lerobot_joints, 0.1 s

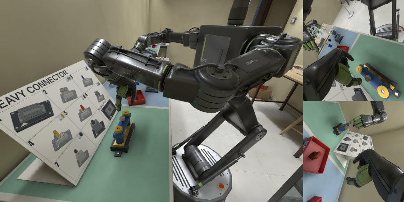R joints 78 82 -81 125 79 -32 -33, 471 -256 174, 58 -5 -81, 32 93 17, 33, tips 15 13 124, 15 80 126, 6 43 74, -10 40 66, -22 39 60. L joints 81 19 -71 63 108 -97 -93, 514 66 143, 13 -1 -99, 73 68 9, 43, tips 15 -8 125, 15 -87 126, 7 -44 73, -10 -41 64, -21 -39 59. Torso joints 387. Base. Camera 553 530 427, -26 -82 -51, -96 28 2
{"right_j1.pos": 78.0, "right_j2.pos": 81.8, "right_j3.pos": -81.3, "right_j4.pos": 124.6, "right_j5.pos": 79.3, "right_j6.pos": -31.6, "right_j7.pos": -33.2, "right_grip.pos": 35, "right_thumb_x.pos": 14.7, "right_thumb_y.pos": 13.5, "right_thumb_z.pos": 124.4, "right_index_x.pos": 14.9, "right_index_y.pos": 80.1, "right_index_z.pos": 125.6, "right_middle_x.pos": 6.5, "right_middle_y.pos": 43.1, "right_middle_z.pos": 74.0, "right_ring_x.pos": -10.0, "right_ring_y.pos": 40.4, "right_ring_z.pos": 65.8, "right_little_x.pos": -21.5, "right_little_y.pos": 39.4, "right_little_z.pos": 59.6, "left_j1.pos": 80.9, "left_j2.pos": 19.4, "left_j3.pos": -71.2, "left_j4.pos": 63.4, "left_j5.pos": 107.7, "left_j6.pos": -97.0, "left_j7.pos": -92.7, "left_grip.pos": 44, "left_thumb_x.pos": 14.9, "left_thumb_y.pos": -7.7, "left_thumb_z.pos": 124.7, "left_index_x.pos": 15.2, "left_index_y.pos": -87.2, "left_index_z.pos": 126.0, "left_middle_x.pos": 6.6, "left_middle_y.pos": -43.6, "left_middle_z.pos": 73.2, "left_ring_x.pos": -9.7, "left_ring_y.pos": -41.3, "left_ring_z.pos": 63.9, "left_little_x.pos": -21.0, "left_little_y.pos": -38.6, "left_little_z.pos": 58.7, "t1.pos": 386.8, "forward.pos": 0.0, "left.pos": 0.0, "turn_left.pos": 0.0}

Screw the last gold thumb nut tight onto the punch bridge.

{"right_j1.pos": 78.0, "right_j2.pos": 81.8, "right_j3.pos": -81.3, "right_j4.pos": 124.5, "right_j5.pos": 79.4, "right_j6.pos": -31.7, "right_j7.pos": -33.3, "right_grip.pos": 35, "right_thumb_x.pos": 14.8, "right_thumb_y.pos": 13.3, "right_thumb_z.pos": 124.4, "right_index_x.pos": 14.9, "right_index_y.pos": 80.3, "right_index_z.pos": 125.6, "right_middle_x.pos": 5.7, "right_middle_y.pos": 43.1, "right_middle_z.pos": 73.7, "right_ring_x.pos": -10.0, "right_ring_y.pos": 40.4, "right_ring_z.pos": 65.8, "right_little_x.pos": -21.6, "right_little_y.pos": 39.5, "right_little_z.pos": 59.1, "left_j1.pos": 80.5, "left_j2.pos": 30.4, "left_j3.pos": -68.3, "left_j4.pos": 82.5, "left_j5.pos": 105.1, "left_j6.pos": -91.7, "left_j7.pos": -88.5, "left_grip.pos": 51, "left_thumb_x.pos": 15.1, "left_thumb_y.pos": -2.9, "left_thumb_z.pos": 124.7, "left_index_x.pos": 15.3, "left_index_y.pos": -91.0, "left_index_z.pos": 125.6, "left_middle_x.pos": 6.6, "left_middle_y.pos": -43.6, "left_middle_z.pos": 73.8, "left_ring_x.pos": -9.7, "left_ring_y.pos": -41.2, "left_ring_z.pos": 65.4, "left_little_x.pos": -20.6, "left_little_y.pos": -38.7, "left_little_z.pos": 59.4, "t1.pos": 386.8, "forward.pos": 0.0, "left.pos": 0.0, "turn_left.pos": 0.0}
